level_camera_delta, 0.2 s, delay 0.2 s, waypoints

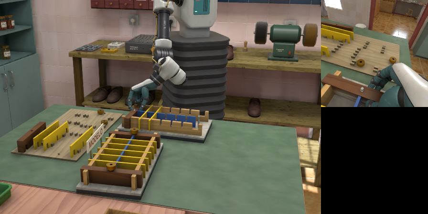R -99 576 1585, -14 89 -44, -95 0 30, 18, tips 15 31 124, 24 64 125, 6 64 126, -10 38 58, -22 41 51. Base. Camera 640, 0 34 94, 100 0 0

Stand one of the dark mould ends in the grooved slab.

R500501500500500500485t502514495i498493498m499493497r500500500l501500501 B500500500
